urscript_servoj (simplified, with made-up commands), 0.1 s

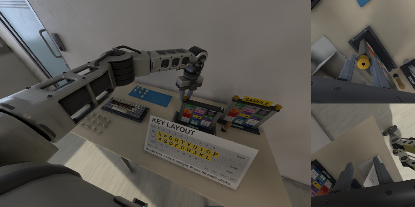R joints 109 94 -101 127 -86 98 -36, 300 -379 260, 0 0 -100, -94 35 0, 44. L joints 87 3 -91 52 -91 87 86, 550 14 193, 0 0 -100, 60 -80 0, 32. Torso joints 479. Base. Head 19 45. Camera 117 27 555, 67 23 -71, 33 -94 0
right: servoj([1.9066, 1.6367, -1.7559, 2.2169, -1.4979, 1.7031, -0.6285])
right: rq_move(153)
left: servoj([1.5182, 0.0522, -1.5917, 0.9082, -1.5967, 1.5238, 1.4965])
left: rq_move(180)
set_torso([0.479])
set_base([0.000, 0.000, 0.0000])
set_head([0.3333, 0.7857])

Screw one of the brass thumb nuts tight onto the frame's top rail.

left: servoj([1.5163, 0.0534, -1.5877, 0.9084, -1.5988, 1.5247, 1.9927])
